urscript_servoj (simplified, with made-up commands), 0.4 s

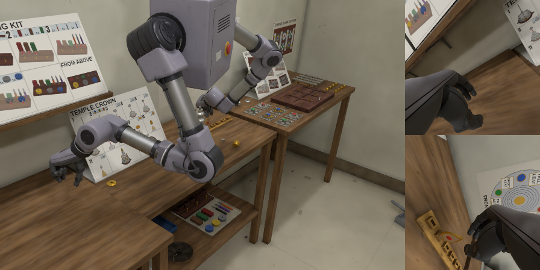R joints -57 42 96 -48 -49 78, 128 -597 105, -18 -65 -74, 95 -31 4, 19, tips 15 30 124, 22 63 125, 5 64 125, -11 40 66, -27 37 60. L joints -34 4 138 0 -63 0, 297 288 197, 6 6 -100, -100 5 -5, 40, tips 15 -19 124, 23 -75 125, 5 -74 125, -11 -40 66, -27 -38 59. Torso joints 660. Base. Camera -397 1122 888, 27 -85 -45, -94 -33 5
right: servoj([-1.0011, 0.7267, 1.6797, -0.8438, -0.8499, 1.3621])
right: rq_move(206)
right: set_thumb([0.015, 0.030, 0.124])
right: set_index([0.022, 0.063, 0.125])
right: set_middle([0.005, 0.064, 0.125])
right: set_ring([-0.011, 0.040, 0.066])
right: set_little([-0.027, 0.037, 0.060])
left: servoj([-0.5960, 0.0775, 2.3999, -0.0017, -1.1039, 0.0014])
left: rq_move(149)
left: set_thumb([0.015, -0.019, 0.124])
left: set_index([0.023, -0.075, 0.125])
left: set_middle([0.005, -0.074, 0.125])
left: set_ring([-0.011, -0.040, 0.066])
left: set_little([-0.027, -0.038, 0.059])
set_torso([0.660])
set_base([0.000, 0.000, 0.0000])

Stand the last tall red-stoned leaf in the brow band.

right: servoj([-0.9373, 0.6617, 1.6075, -0.8936, -0.7996, 1.3475])
right: set_thumb([0.015, 0.029, 0.124])
right: set_middle([0.005, 0.063, 0.125])
left: servoj([-0.5961, 0.0767, 2.4000, -0.0019, -1.1039, 0.0006])
left: rq_move(148)
left: set_ring([-0.012, -0.040, 0.066])
set_base([0.000, 0.000, 0.0002])
